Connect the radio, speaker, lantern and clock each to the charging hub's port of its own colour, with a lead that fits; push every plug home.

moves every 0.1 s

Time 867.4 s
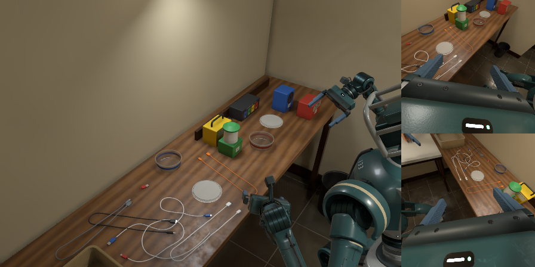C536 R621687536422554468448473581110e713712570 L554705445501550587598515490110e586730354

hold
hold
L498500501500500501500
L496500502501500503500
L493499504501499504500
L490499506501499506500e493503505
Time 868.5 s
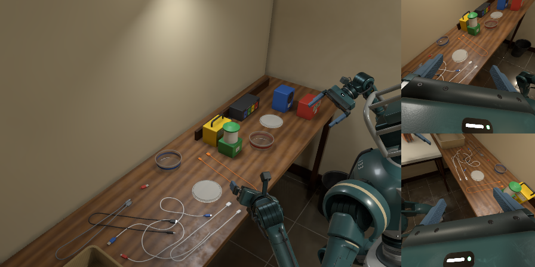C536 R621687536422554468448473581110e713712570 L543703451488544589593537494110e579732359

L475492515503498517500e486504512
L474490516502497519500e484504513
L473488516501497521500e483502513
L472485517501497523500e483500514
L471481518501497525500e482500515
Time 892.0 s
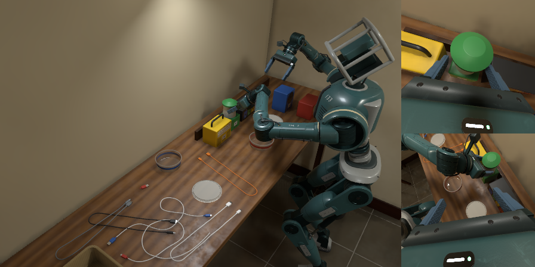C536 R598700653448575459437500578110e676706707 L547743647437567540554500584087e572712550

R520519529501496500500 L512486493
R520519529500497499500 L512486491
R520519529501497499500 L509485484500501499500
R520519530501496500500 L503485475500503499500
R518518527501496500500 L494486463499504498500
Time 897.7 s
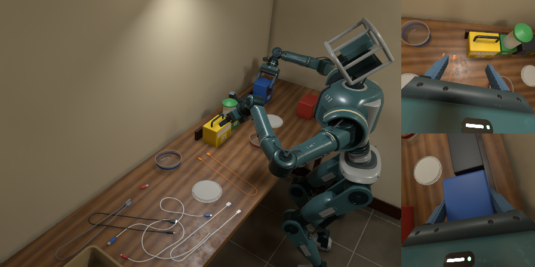C536 R597750718462577450421501561090e683711707 L535721581456574550575501566087e576702483

hold
hold
R500501500500500500520
hold
hold
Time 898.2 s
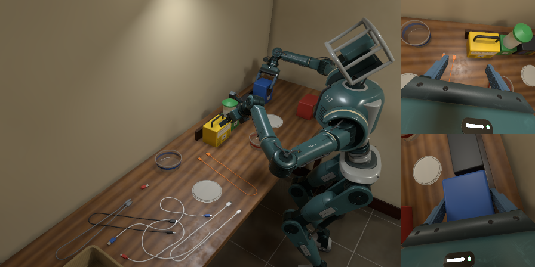C536 R597750718461577450421500561097e683711707 L535720581456574550575500566087e576702483

hold
R500500500
R500493500
R500485500
R501474500e500489502
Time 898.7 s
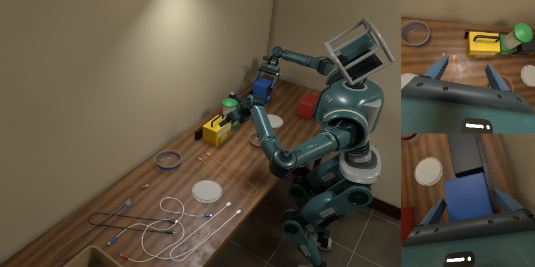C536 R597748718461577450421500561110e683710707 L535721581456574550575500566087e576702483

R501466499
R500459499
R499458499
R500461500
R500465499
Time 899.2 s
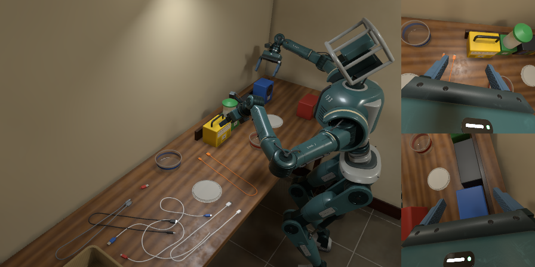C536 R597726718461578450421500561110e681704708 L535721581456574550575500566087e576702483

R500474500499500500500
R500483500
hold
R500498500
R500500500
hold
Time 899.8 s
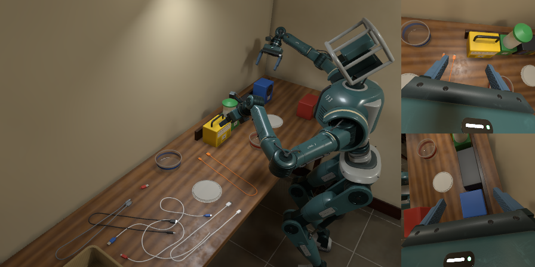C536 R597717718461577450421500561110e678702708 L535721581456574550575500566087e576702483

R499499499500501500460 L500500500500500500460
R497497493500503500460 L498502499499500499460
R495494486500506500460 L495503498498500498461
R492490477500511501460 L493505497498499498500
R489486470500514501460 L491506497497498498500
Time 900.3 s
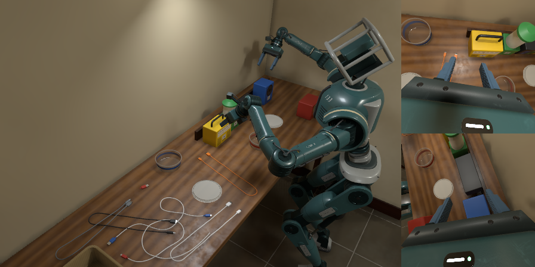C536 R595715712456577454427500569079e682702708 L533722580457576548575500566056e576702483

R488484465499516501465 L489507496497498497500
R487484463499517501500 L488508496497499497500
R487484462499518501500 L488509495496499497500
R487483463499517501500 L489508495496498496500
R487484464499517501500 L489507496497498496500
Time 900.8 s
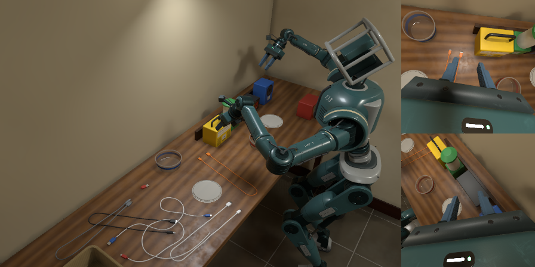C536 R588705690442576471455499589044e687700708 L527726577461582541573500569044e574702487

R487484463499517501500 L488508496497498497500
R488484463499518501500 L488508496496498497500
R488484464499518501500 L489509496497498497500
R488485465499517500500 L488516497498499498500
R489485466499516500500 L487526499500500500500
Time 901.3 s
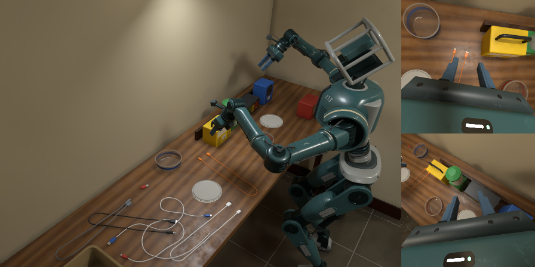C536 R581696670434575491486500599044e673699708 L520733576464586536571500570044e573703490

R492489475500512501500 L488538502503502503500
R496494487500506501500 L491545504505504506500
R499498495 L494546506507505507500
R500500499500501500500 L495541506507504507500e509518491
L497531504505503505500
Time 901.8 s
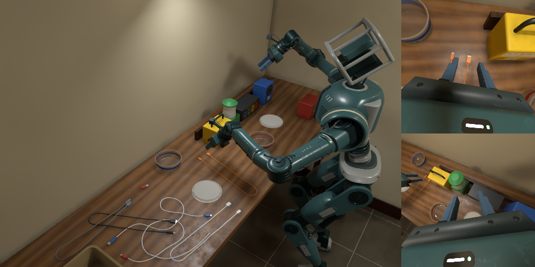C536 R580694665433574498496499600044e664697706 L516756579459578547576500565044e576714487

L498521503504502503500
L499510502502501502500
hold
hold
L500500500
L499502501
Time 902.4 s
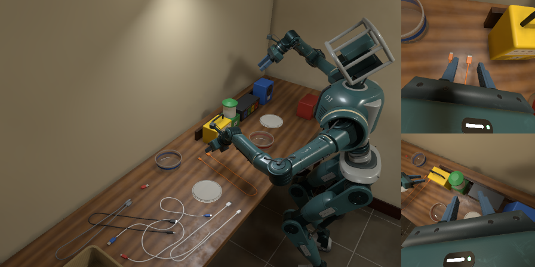C536 R580694665433574497495499600044e664697706 L515759579458576550577500564044e577716487

L498508505
L496516510501499500500
L495524513
L495529513500499500500
L497524508
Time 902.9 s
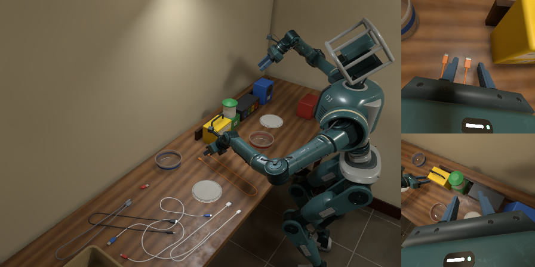C536 R580694665433574497495499600044e664697706 L513769585458576550576500565044e576721493

L500517503
L500509500
hold
hold
L500505499499500499460
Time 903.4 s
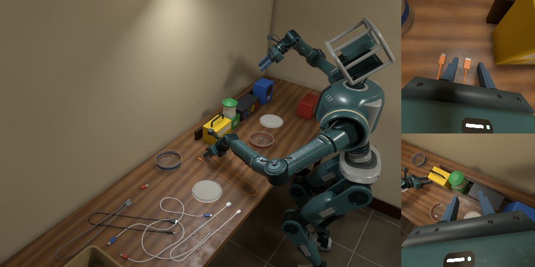C536 R580694665433574497495499600044e664697706 L513771585457575551576500565044e576722493

L499501498499500499460
L499500499499500500460
L500500500
hold
hold
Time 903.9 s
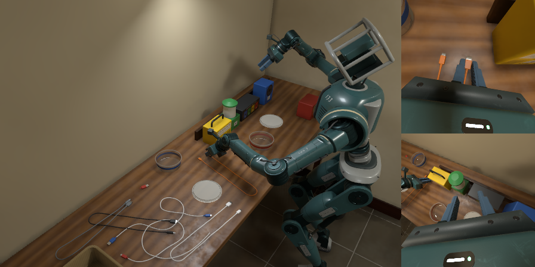C536 R580694665433574497495499600044e664697706 L513771585457575550576500565016e576722493

hold
hold
L501491498
L503480495
L506467493
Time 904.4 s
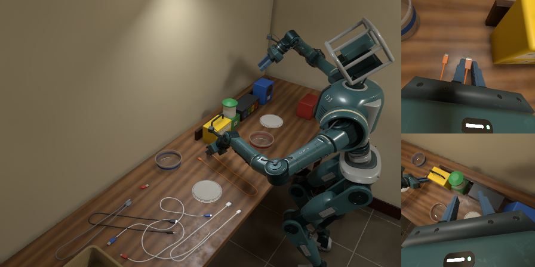C536 R580694665433574497495499600044e664697706 L514766583457575550576500566015e576721492

L509459492500500499500
L511454491e501478485
L514452490
L517452490501501500500
L519453491
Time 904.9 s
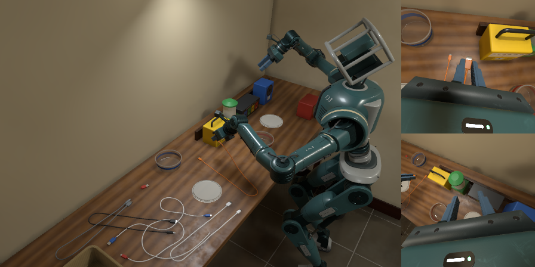C536 R580694665433574497495499600044e664697706 L522740578457575550576500565015e577710483

L518456491
L516459492
L512470494501501500500
L508480496
L504491499
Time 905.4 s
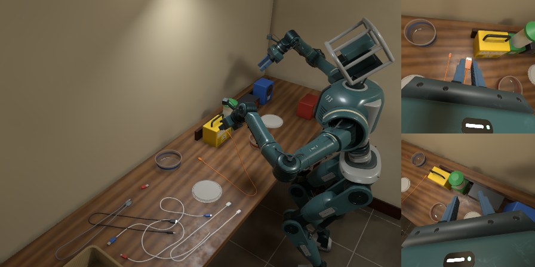C536 R580694665433574497495499600044e664697706 L529724574457574551576499564015e579704479

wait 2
L500500500
hold
B500502500
B500506500
B499510499
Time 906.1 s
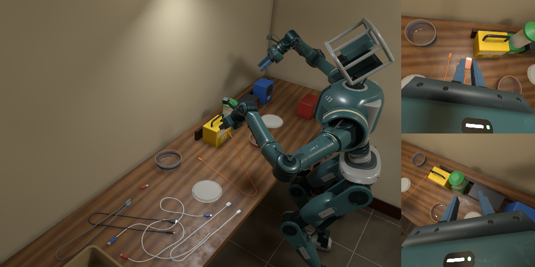C536 R580694664433574497495499600044e664697705 L528724574457575551576499564015e579704478

B499514499
B499518498
B499522498
B499525498
B498528498
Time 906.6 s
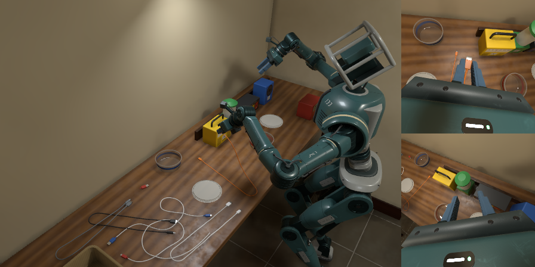C536 R577694655433574498496499600044e662697695 L525724564458574552577499564015e575704468

B498530498
B498533498
B498535497
B498536497
B498537497
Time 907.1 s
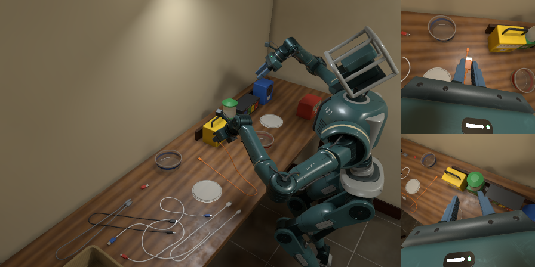C536 R573694638433574498497499600044e658697678 L520724548458574552577499563015e569704452

B498538497
B498538497
B498538497
L500500500 B498537497
B498536497
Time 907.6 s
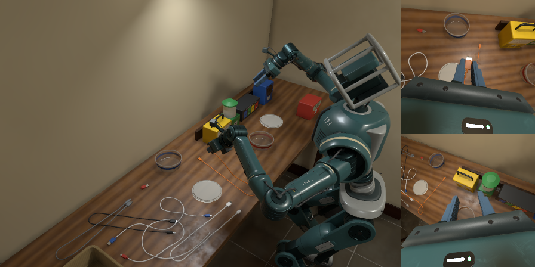C536 R568694620433574499498499600044e653697658 L514724530459574553578499562015e562704433

B498534498
B498532498
B498530498
B498527498
B499523498
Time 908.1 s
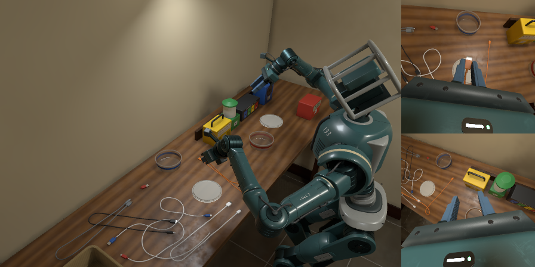C536 R563694604433574500499499600044e649697642 L508724515459574553579499562015e556704418

B499520498
B499517498
B499513499
B500508500
B500504500
